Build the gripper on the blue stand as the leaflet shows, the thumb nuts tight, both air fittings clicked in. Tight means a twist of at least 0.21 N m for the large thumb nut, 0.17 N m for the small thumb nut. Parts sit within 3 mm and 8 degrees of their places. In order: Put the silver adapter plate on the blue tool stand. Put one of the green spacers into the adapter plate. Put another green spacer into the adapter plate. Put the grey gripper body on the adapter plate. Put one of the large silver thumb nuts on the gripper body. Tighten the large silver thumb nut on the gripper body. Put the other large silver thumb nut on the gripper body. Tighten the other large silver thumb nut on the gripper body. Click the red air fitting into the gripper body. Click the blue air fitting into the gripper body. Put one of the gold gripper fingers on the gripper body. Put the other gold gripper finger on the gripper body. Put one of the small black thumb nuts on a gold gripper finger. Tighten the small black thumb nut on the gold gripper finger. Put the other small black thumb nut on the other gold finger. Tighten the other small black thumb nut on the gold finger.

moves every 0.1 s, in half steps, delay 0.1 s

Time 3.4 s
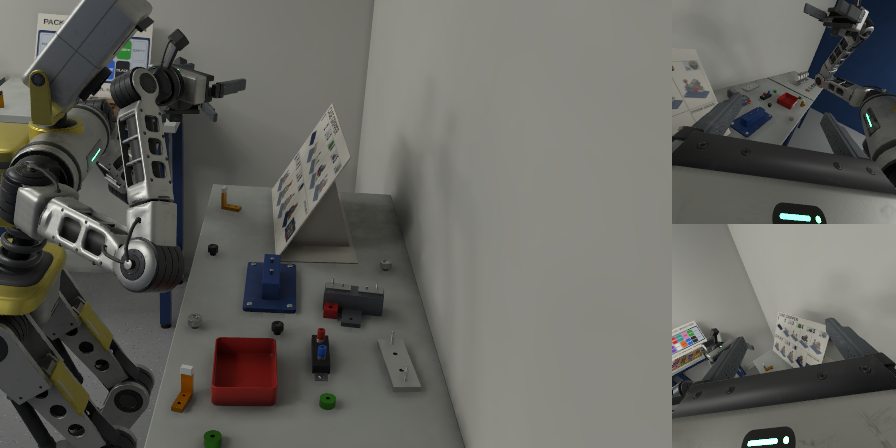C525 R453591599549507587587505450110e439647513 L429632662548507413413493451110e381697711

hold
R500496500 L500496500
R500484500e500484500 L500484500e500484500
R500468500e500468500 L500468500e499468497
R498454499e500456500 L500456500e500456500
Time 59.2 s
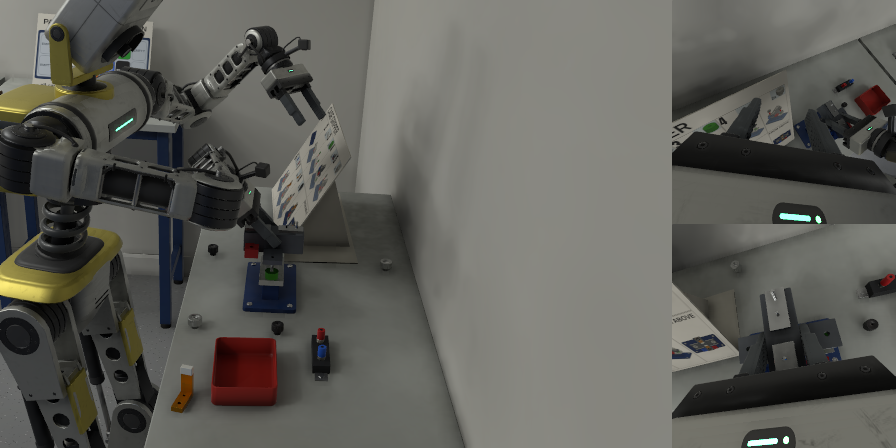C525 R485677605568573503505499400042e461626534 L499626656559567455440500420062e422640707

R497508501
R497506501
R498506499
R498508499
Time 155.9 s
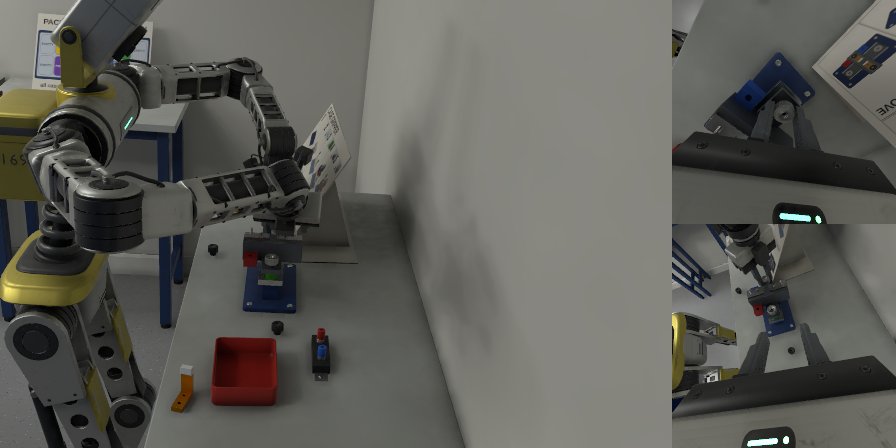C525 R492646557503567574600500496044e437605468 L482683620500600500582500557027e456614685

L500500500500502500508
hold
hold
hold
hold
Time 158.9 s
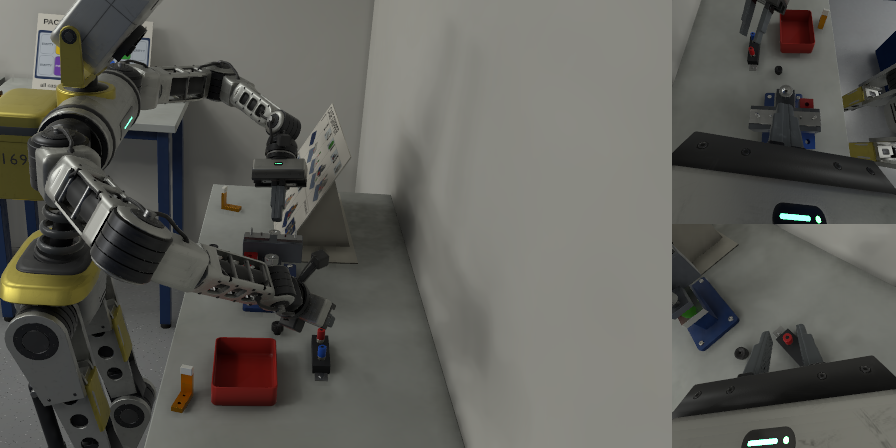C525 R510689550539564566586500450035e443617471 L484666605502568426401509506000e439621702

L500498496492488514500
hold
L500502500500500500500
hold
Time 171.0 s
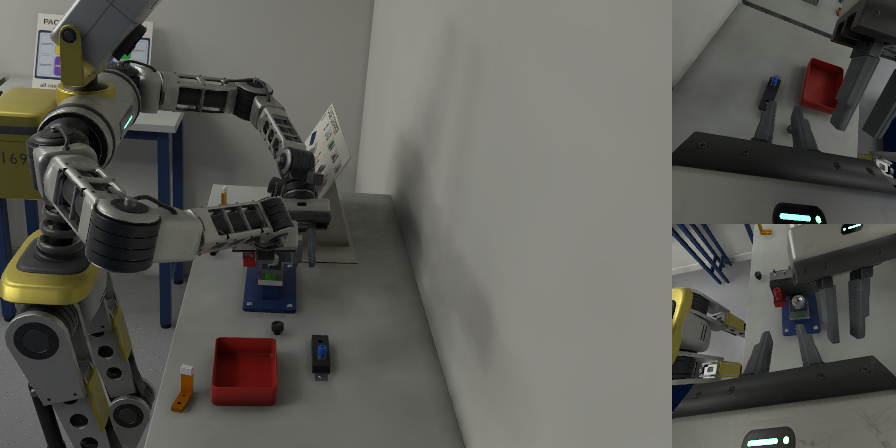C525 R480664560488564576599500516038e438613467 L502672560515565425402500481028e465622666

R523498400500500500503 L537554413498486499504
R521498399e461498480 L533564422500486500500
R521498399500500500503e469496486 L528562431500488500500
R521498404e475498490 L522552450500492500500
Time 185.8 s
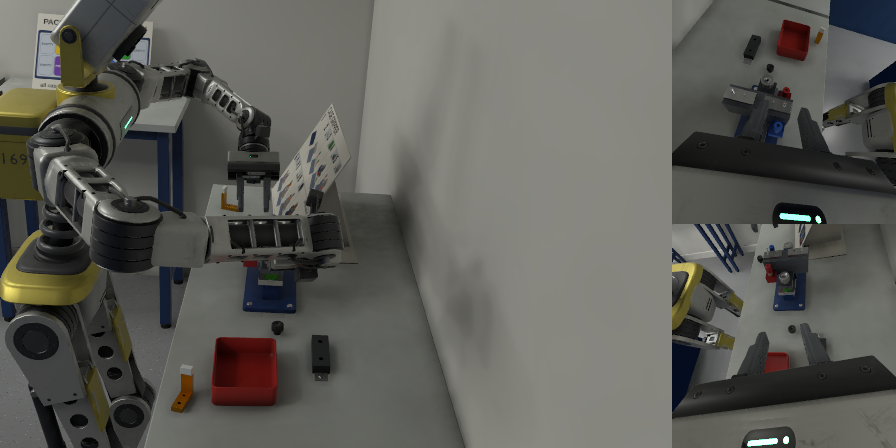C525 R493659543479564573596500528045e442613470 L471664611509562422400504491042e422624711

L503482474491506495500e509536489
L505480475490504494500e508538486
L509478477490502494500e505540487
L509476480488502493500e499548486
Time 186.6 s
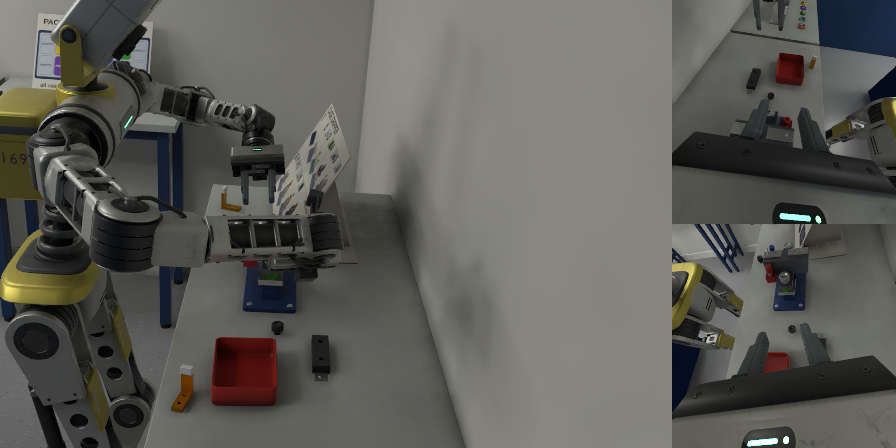C525 R493659543479564573596500528045e442613470 L475654603512547413401512493042e423644705

L525480517486486496500e473556479
L528484528487484499500e466556478
L529490538487480499500e459556479
L529496549487476499500e452552479
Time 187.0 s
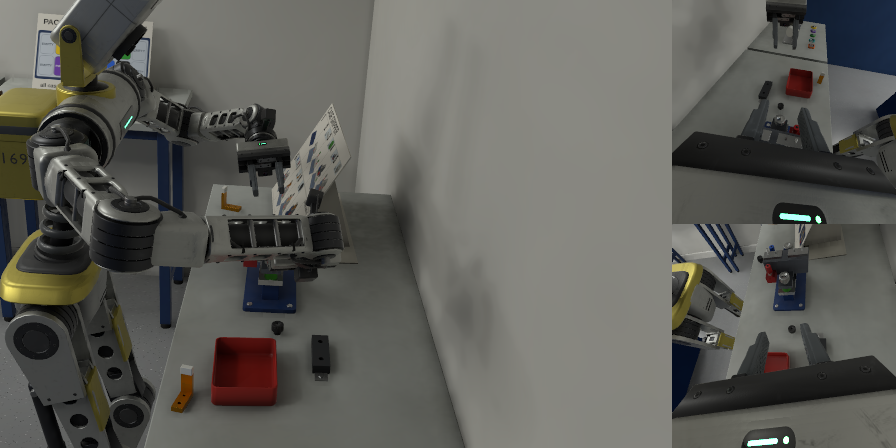C525 R493659543479564574596500528045e442612470 L480650606521539410402513483042e418653701

L528504563490474501500e446550478
L524512574491472504500e441544475
L521522584494468506500e435540476
L516530592495466509500e431534476
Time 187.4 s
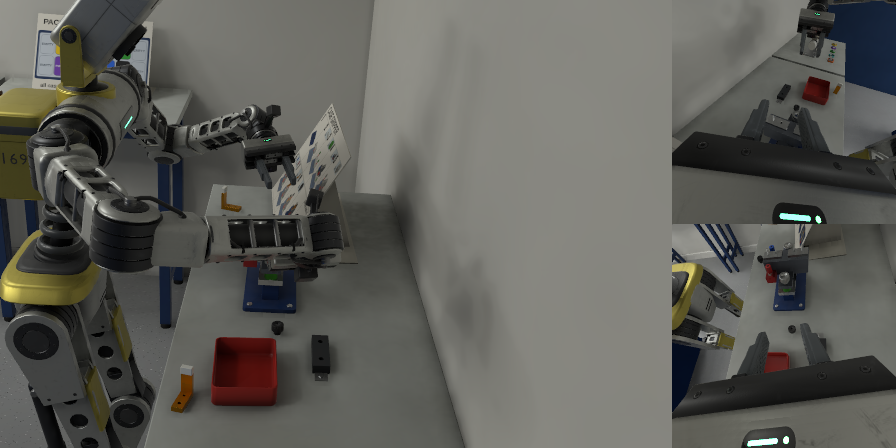C525 R494659543479564574596500528045e442612470 L486651619537531413407510464042e406664697

L507536599497466510500e429528475
L496544606500466512500e426522476
L487548610504464514500e426516476
L479550612505464515500e425508477
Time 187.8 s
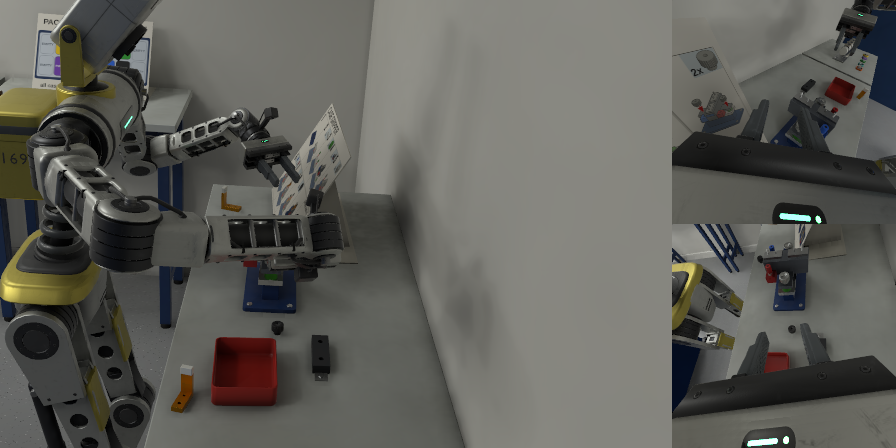C525 R493659543479564574596500528045e442613470 L486660644558534426420502439042e387671690

L467552613507466516500e427502478
L456550611507466516500e430498478
L449546607509468517500e431494479
L444542601509470517500e438488480
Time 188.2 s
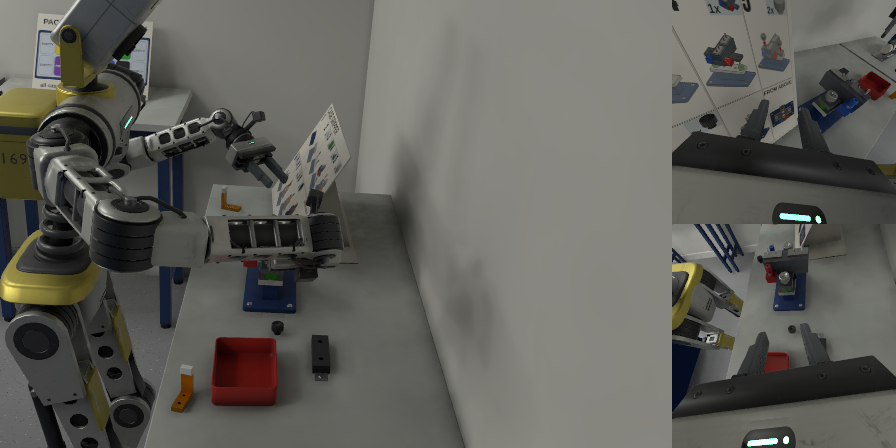C525 R493659543479564574596500528045e442613470 L480669665569543441436497423042e375671686

L439540594511472518500e441484482
L435534587511472518500
L438526580509476517500
L441522570510478515500
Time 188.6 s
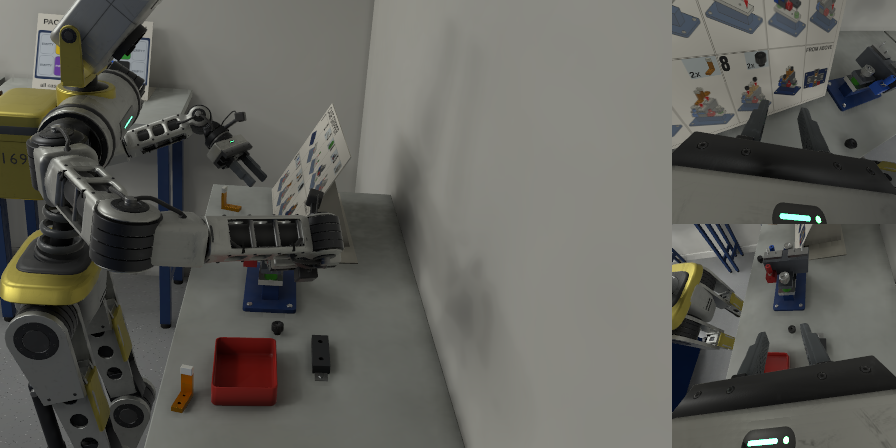C525 R493659543479564574596500528045e442612470 L467678685573555460455496411042e362668682

L444518560509482512500
L448512551509484512500
L454508543507486511500
L464506535505490507500
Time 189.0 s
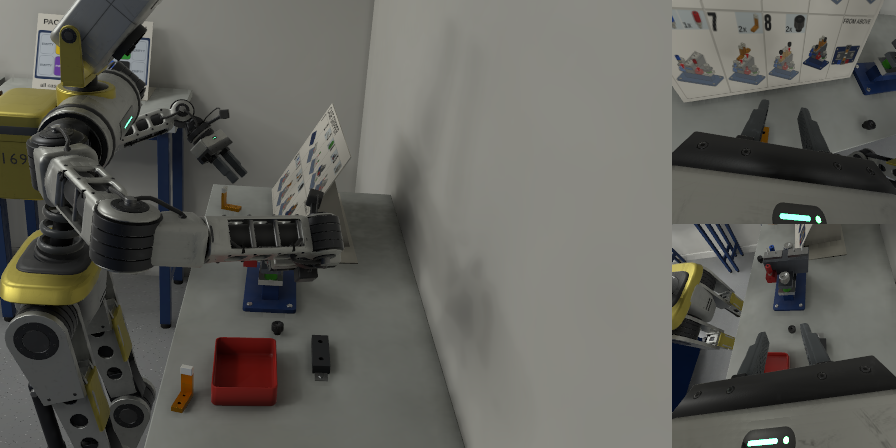C525 R493659543479564574596500528045e442612470 L453681700572566476470499405042e352663678

L473504526503494506500
L482502515502496504500
hold
hold
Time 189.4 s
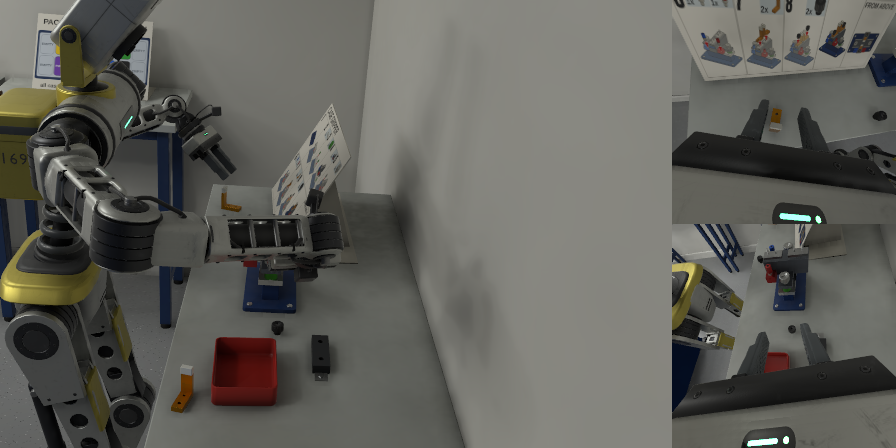C525 R493659543479564573596500528045e442612470 L448682705570569481474500404042e350662678

hold
hold
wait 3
L512522500
L521548500502502501500
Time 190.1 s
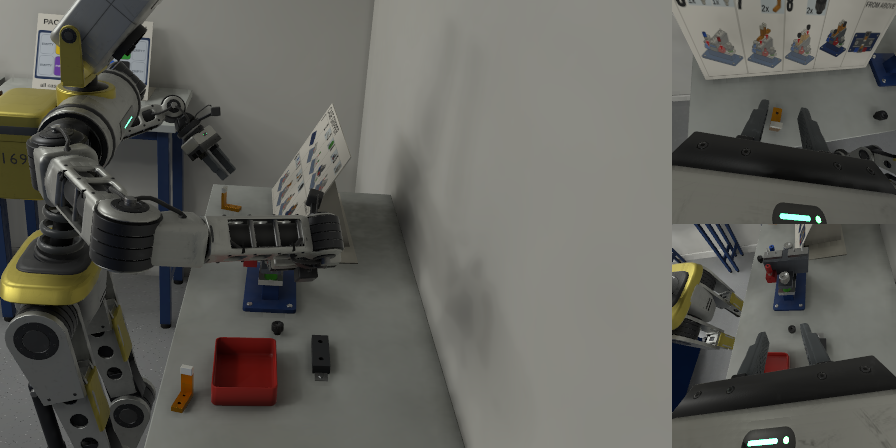C525 R493659543479564573596500528045e442612470 L448682705570569481474500403042e350662677

L519570499
L510578499500502500500
L504566498
L500546500
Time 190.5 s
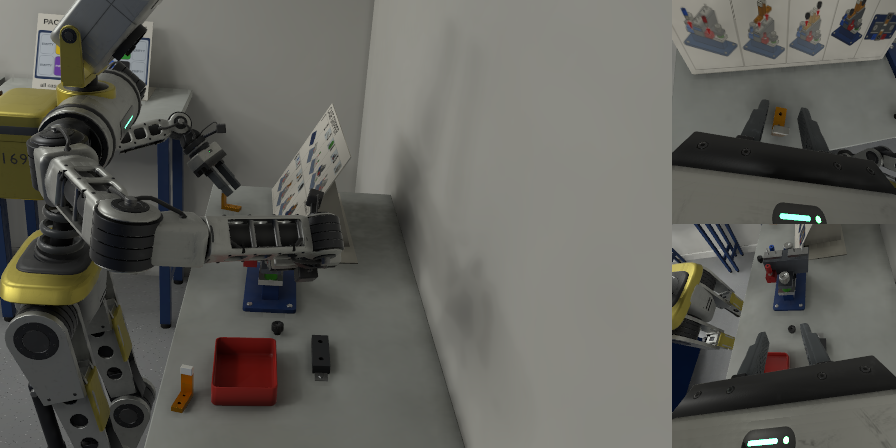C525 R494659543479564573596500528045e442612470 L451695704570569480473500404042e353665676

L500532500
L500524500
L500514500
hold
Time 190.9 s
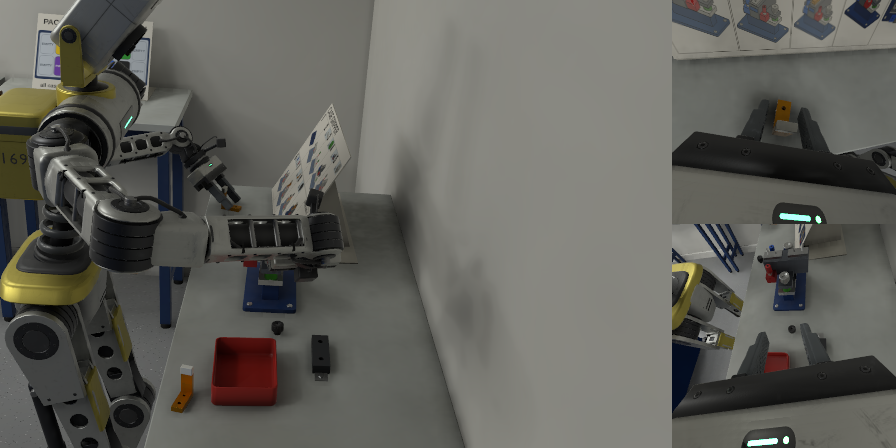C525 R493659543479564573596500528045e442612470 L451704704570569480472500404042e354667674

hold
L500500500500500500460
L500500500500500500460
L500500500500500500470
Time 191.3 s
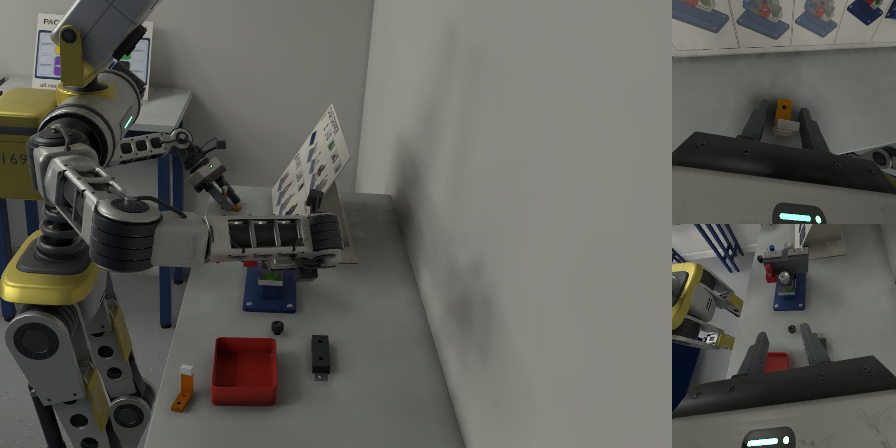C525 R493659543479564573596500528045e442612470 L451704704570569480472500404019e354667674

hold
hold
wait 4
L499476497
L502450492500498500500
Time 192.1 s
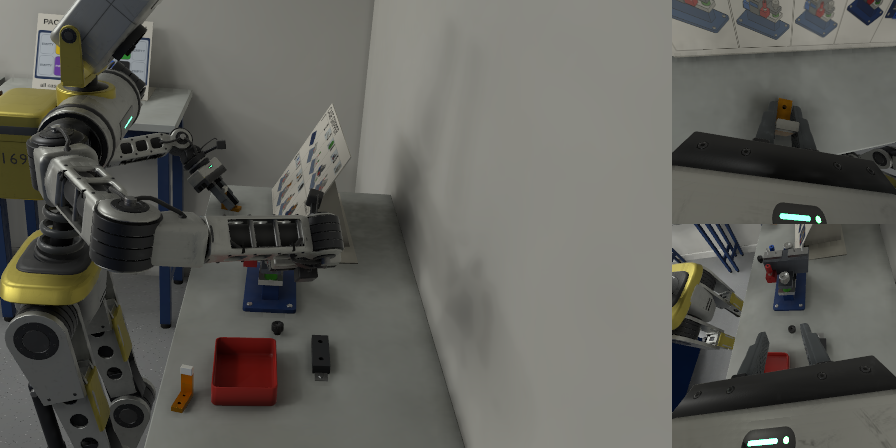C525 R493659543479564573596500528045e442612470 L451704704570569480472500404019e354667674

L509428480500496500500
L515414467500494500500
L517406459500494500500
L518406457500494500500e510494519
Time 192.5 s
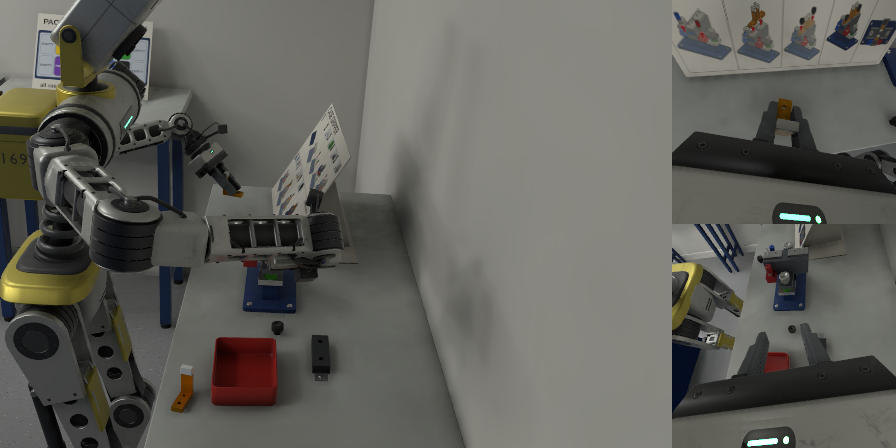C525 R493659543479564573596500528045e442612470 L453690700570569482475500403019e352664676

L520406458500494500500
L525406461498494499500
L542412471498492499500
L564424482500492500500
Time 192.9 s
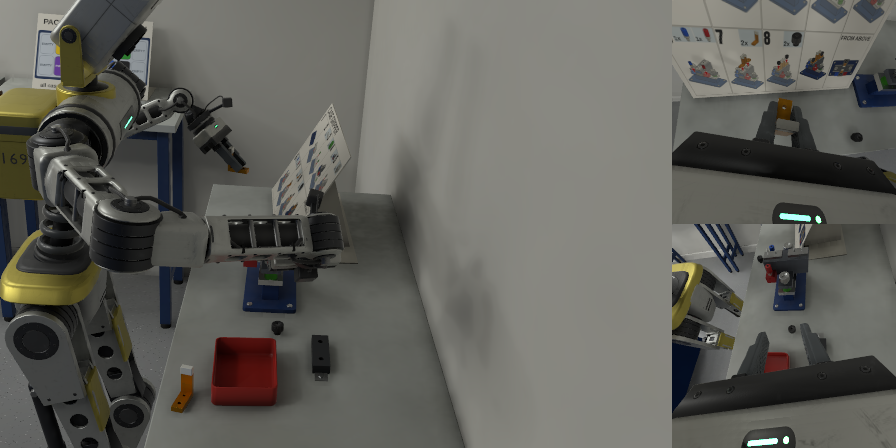C525 R493659543479564573596500528045e442612470 L457670692571569486480500402019e355663682

L580444474500492500500
L586462460500492500500
L584480442498494499500
L579494432498494499500
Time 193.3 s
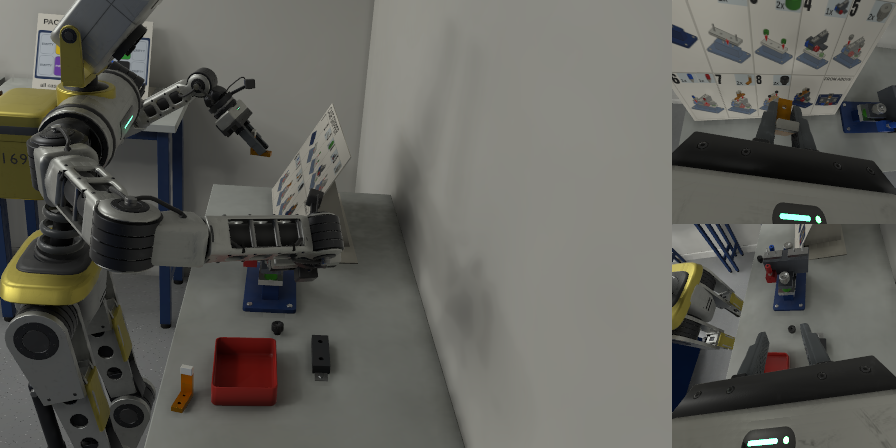C525 R494659543479564573596500528045e442612470 L473657686571569490486500401019e372656700

L561502434
L548502438499498497500e565434540
L540500440498498499500e564426537
L530502444498498499500e563444523
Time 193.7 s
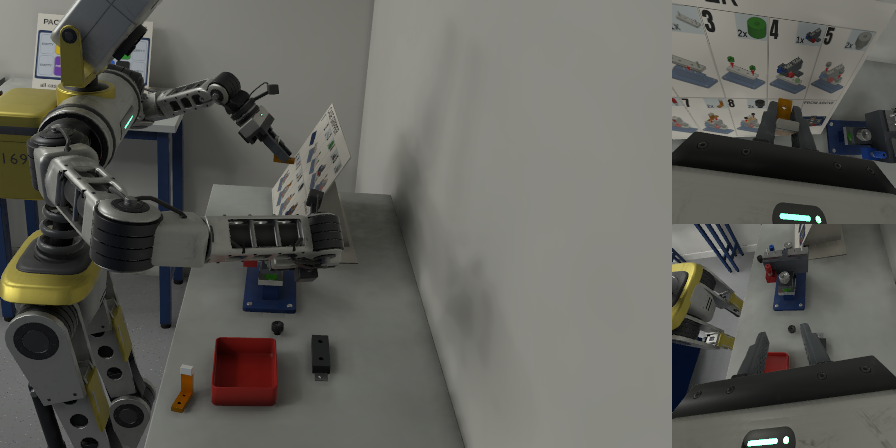C525 R493659543479564573596500528045e442612470 L488656671572569493490501401019e393639713

L525502450498498499500e561486503
L523502449500498500500e566528485
L522502441500498500500
L522500422500498500500
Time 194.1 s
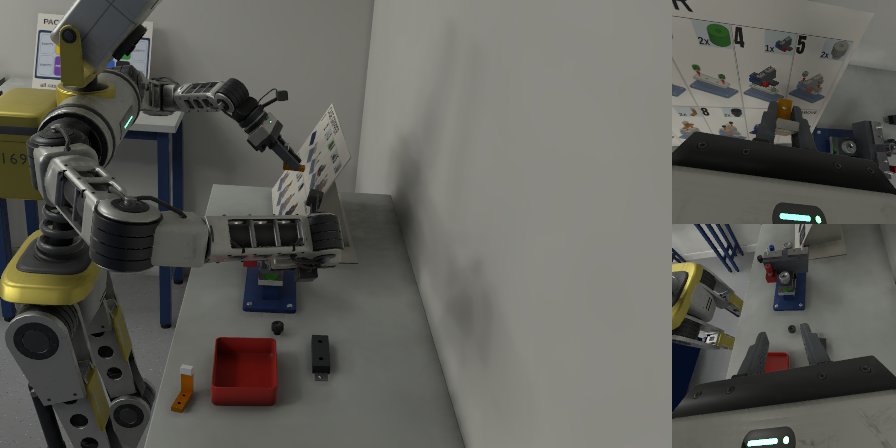C525 R493659543479564573596500528045e442612470 L492656661572569494492500400019e403639712

L519500403500496500500
L513498394500496500500
L499498393500496500500
L481500397498494499500e586514432
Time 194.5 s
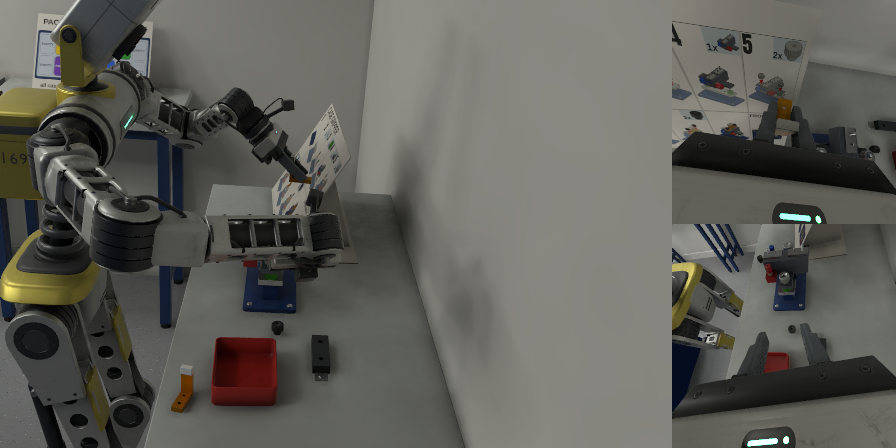C525 R494659543479564573596500528045e442612470 L497656640572569497495501400019e429656693

L468504403498494499500e580486445
L462514413499494502500e572476452
L469524417499494502500e565476448
L495534421500494500500e562472446
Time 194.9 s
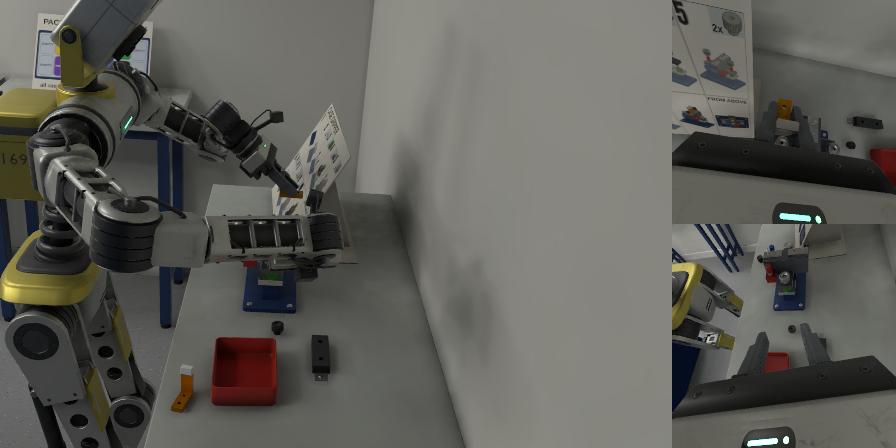C525 R493659543479564573596500528045e442613470 L491658622573569499499500400019e441654685

L517540427500494500500e556468447
L518538448e538472466
L511530474499500502500e518482485
L503516490e506492497
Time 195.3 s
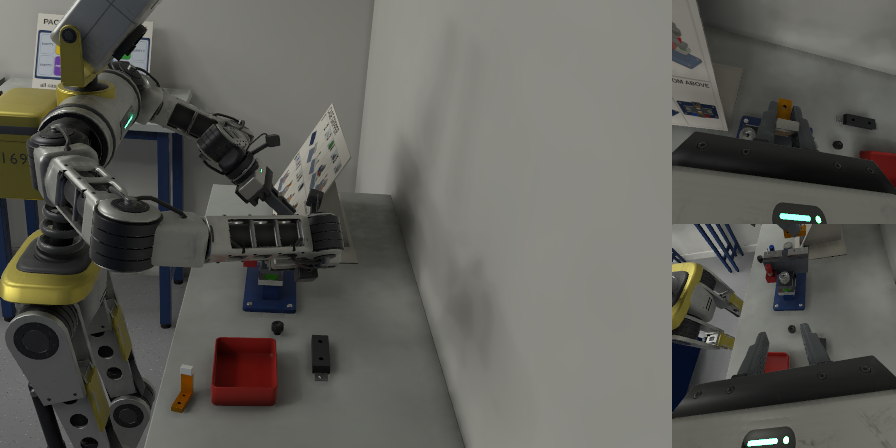C525 R494659542479564573596500528045e442612470 L492665607573568503504500400019e452648675

Le503496499
hold
hold
hold
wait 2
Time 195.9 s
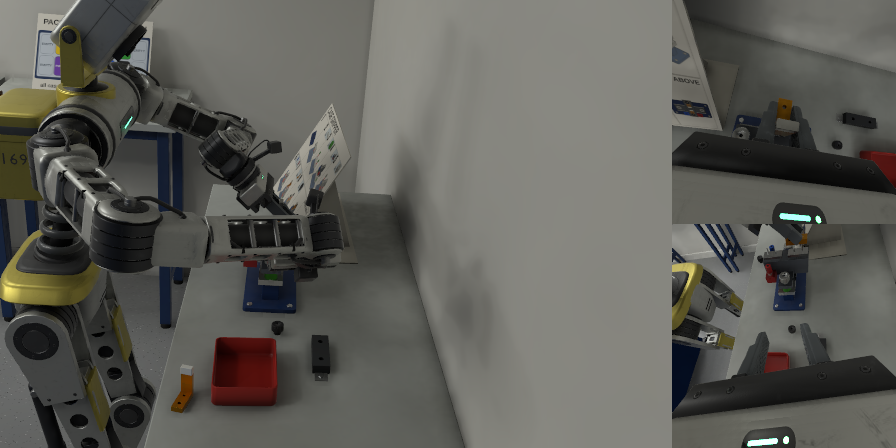C525 R493659543479564573596500528045e442613470 L493667606573569502503500400019e453647674

L500504500
L501506498e502492501
L503508499e503488502
L503510499e505486503
L500510500e505488503
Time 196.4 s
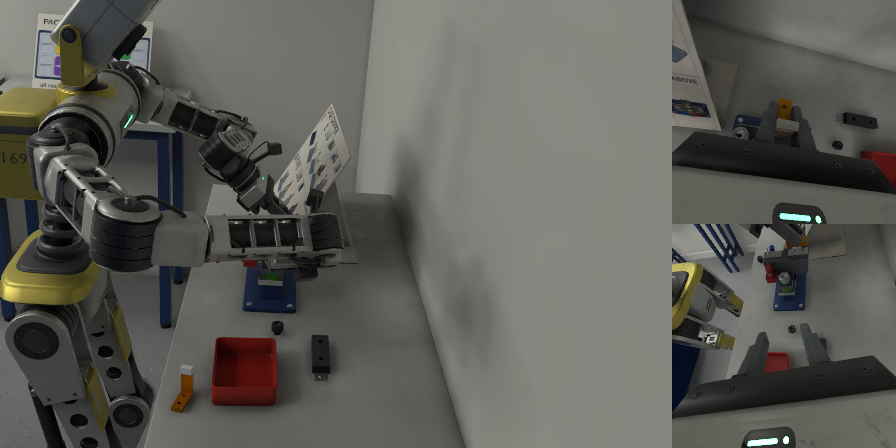C525 R494659543479564574596500528045e442612470 L493668606573569502503500400019e454645675

L500510500e504488505
L500510500e503488502
L500510500e504488500
L500510500e503490502
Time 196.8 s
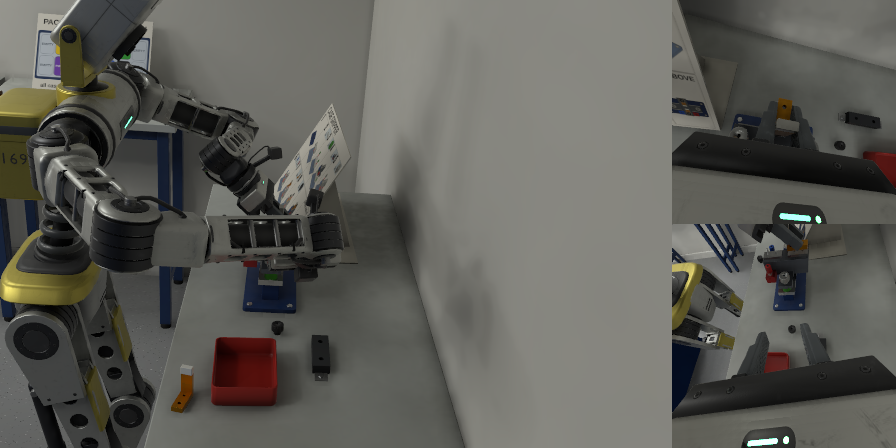C525 R493659543479564573596500528045e442612470 L493670606573569502503500400019e455643676

L500500500e500500500
hold
hold
hold
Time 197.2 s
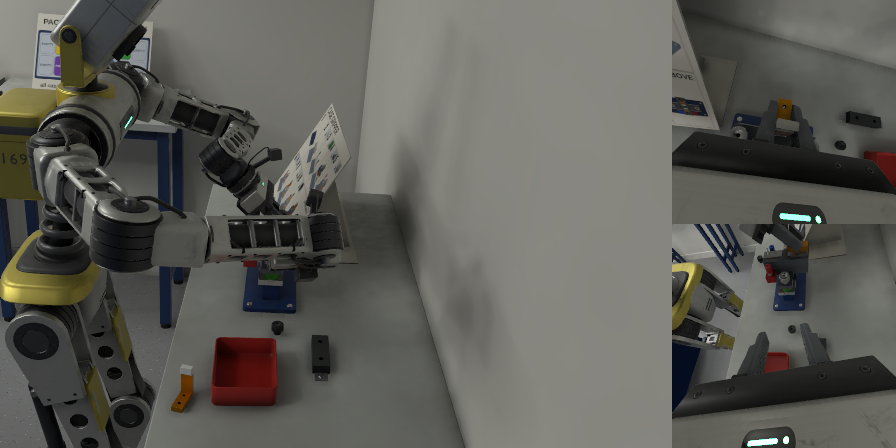C525 R493659543479564573596500528045e442613470 L493671606572569502503500400019e455642676

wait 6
L498498499e504492498
L498500499e506486501
L498506499e505486499
L500510500500500500500e504488500
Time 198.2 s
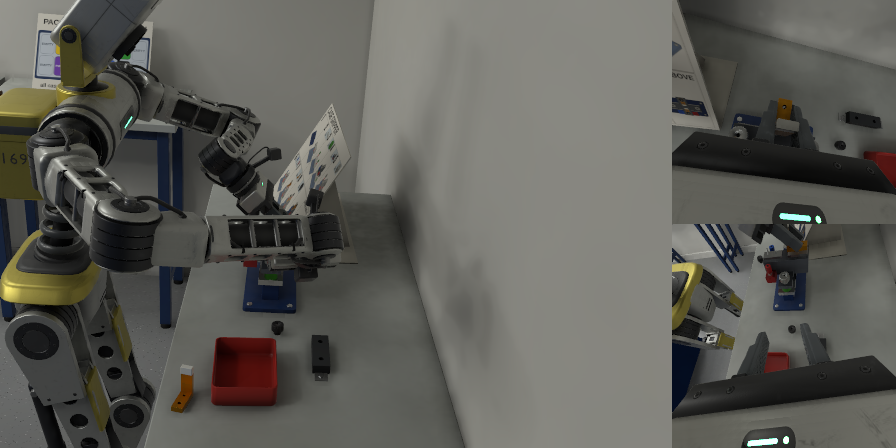C525 R493659543479564573596500528045e442612470 L493671606573568503503500400019e456640676

L500512500e504488500
L500506500e503490502
L500502500
hold
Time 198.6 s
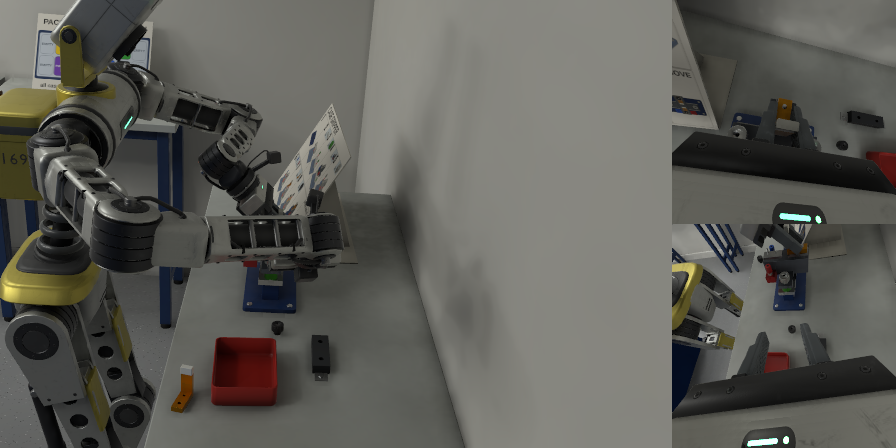C525 R493659543479564573596500528045e442613470 L493672606573569502503500400019e456638676

hold
L500500500500500500511
hold
hold
hold
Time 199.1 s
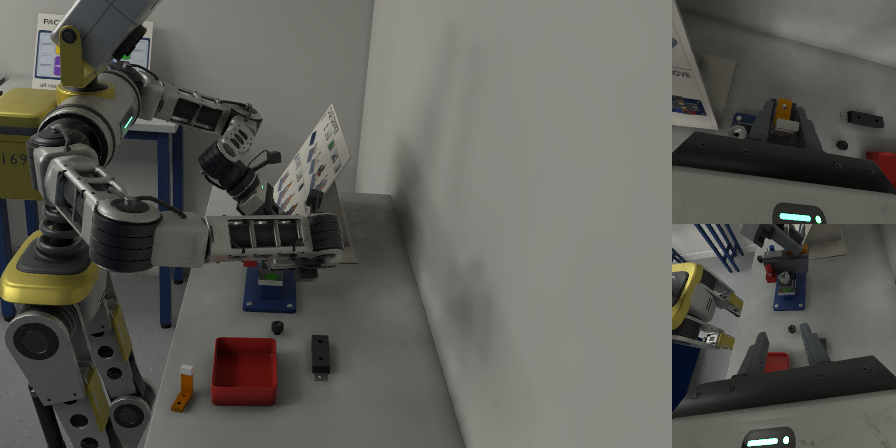C525 R493659543479564573596500528045e442613470 L493672606573569502503500400030e456638676

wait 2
L500478500e509476501
L500454500e518448497
L500428500e524418495
L500418504500502500503e518400506
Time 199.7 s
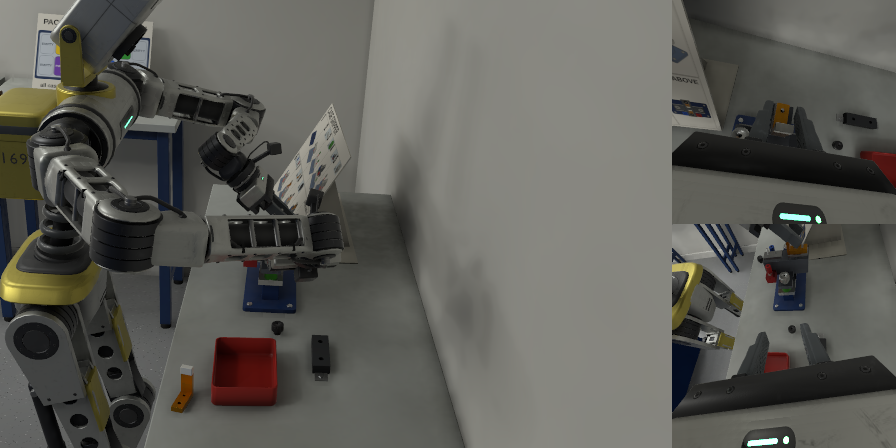C525 R493659543479564573596500528045e442612470 L493666606573569503503500400030e458633676

L499430513500518500500e490422541
L499454525500536500500e458452577
L502472533500548500500
L500480537498552499505
